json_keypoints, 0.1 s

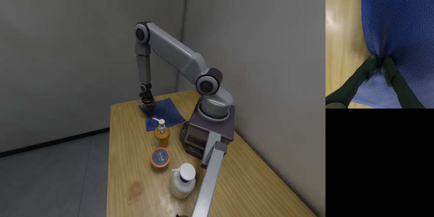R 352 -24 767, 0 0 -100, -67 -74 0, 7. Camera 38 387 1301, 33 -65 -69, -89 -46 0
{"arm": {"points": [351.8, -24.3, 887.4, 361.5, -14.1, 767.4, 343.1, -34.3, 767.3]}}

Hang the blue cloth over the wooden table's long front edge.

{"arm": {"points": [357.8, -18.4, 892.9, 367.8, -7.5, 773.0, 349.2, -27.9, 772.8]}}
